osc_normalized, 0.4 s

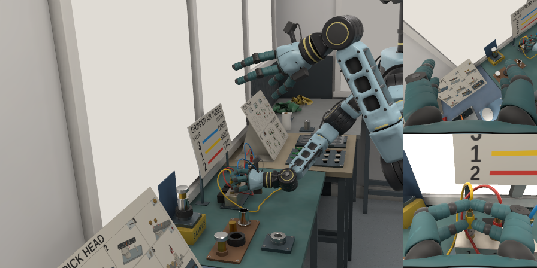R 638 -49 102, 100 7 -4, 7 -100 0, 0, tips 19 -5 109, 19 7 109, -19 10 108, -19 -10 108. L 394 439 559, 85 -21 -48, -43 -80 -41, 112, tips 19 66 131, 19 -66 131, -19 -66 131, -19 66 131. Base. Camera 147 1458 737, 35 -90 -27, -94 -34 -7

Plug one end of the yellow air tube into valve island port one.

[0.000, 0.000, 0.000, 0.000, 0.000, 0.000, 1.00, 0.000, 0.000, 0.000, 0.000, 0.000, 0.000, 0.000, 0.000, 0.000, 0.000, 0.000, 0.000, 0.000, 0.000, 0.000, 0.000, 0.000, 0.000, -1.00, 0.000, 0.000, 0.000, 0.000, 0.000, 0.000, 0.000, 0.000, 0.000, 0.000, 0.000, 0.000, 0.000, 0.000, 0.000]
